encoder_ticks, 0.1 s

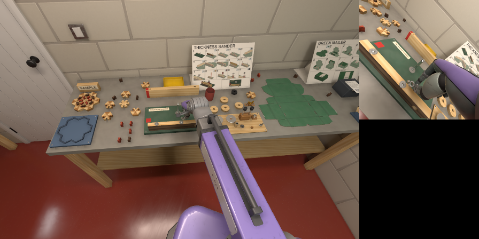R joints -32 86 37 3 -49 -5, 569 351 118, 0 -1 -100, 81 59 -1, 0, tips 15 42 122, 17 54 121, 6 35 73, -8 28 64, -17 31 56. Torso joints 697. Base. Camera 26 197 829, 57 20 -80, 33 -94 0
1683,3025,37,2077,1487,1989,0,15,42,122,17,54,121,6,35,73,-8,28,64,-17,31,56,697,0,0,2048

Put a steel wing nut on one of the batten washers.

1681,3006,43,2115,1506,1943,0,20,65,111,20,36,113,7,34,71,-8,29,63,-16,31,57,697,0,0,2048
